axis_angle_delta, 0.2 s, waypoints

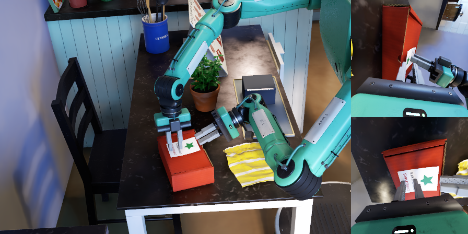R 660 140 78, -2 13 -99, -97 -25 -2, 22. L 577 121 89, 90 24 -38, 36 10 93, 18. Base. Camera 559 1399 1043, 6 -83 -56, -100 -2 -8

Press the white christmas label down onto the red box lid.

right position: -0.3 -0.2 1.1; rotation: 0.29 -0.95 0.13 3.8; gripper: 2.2
left position: -5.9 0.8 3.1; rotation: -0.17 0.90 -0.41 6.3
base: 0.0 0.0 0.0
